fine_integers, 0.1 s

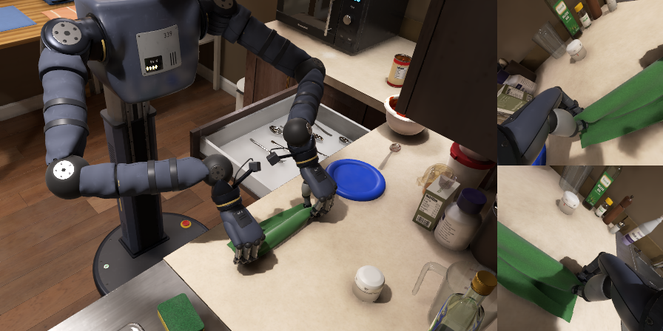R 604 -80 927, 1 0 -100, 100 2 1, 1, tips 15 36 126, 21 53 126, 4 50 127, -13 48 122, -28 52 109. L 602 146 926, 0 0 -100, -100 -2 0, 0, tips 15 -36 126, 22 -51 126, 4 -50 126, -13 -49 122, -28 -49 109. Base. Camera 1074 -555 1741, -56 54 -63, 65 76 7
60379,-7979,92718,21968,22403,125,69,1512,3599,12609,2134,5322,12649,372,5014,12695,-1267,4766,12199,-2765,5227,10921,60225,14564,92606,-22437,21980,-90,0,1473,-3608,12573,2182,-5059,12572,362,-5036,12574,-1251,-4935,12180,-2761,-4867,10915,0,0,0

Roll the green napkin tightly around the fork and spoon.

60378,-7997,92558,21972,22410,98,0,1562,5096,12211,2078,4525,12394,423,4516,12442,-1265,4749,12196,-2714,4920,10874,60259,14579,92531,-22438,21984,-86,0,1676,-5665,11922,1972,-3951,12174,463,-4760,12399,-1235,-4652,12150,-2746,-4935,10912,-5,0,0
